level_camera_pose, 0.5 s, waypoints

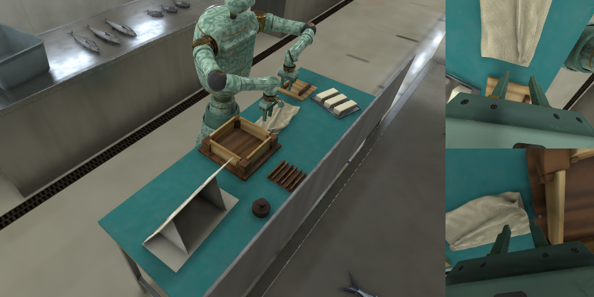R 240 1054 1282, 0 100 0, -66 0 -76, 40. L 381 1053 1557, 0 100 0, -81 0 59, 40. Base. Camera 1162, 0 71 70, 100 0 0
R560763570500600500434500424040 L595763639500600500419500559040 B500500500

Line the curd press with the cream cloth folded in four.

R563768591500600500437500422040 L607763618500600499400500508040
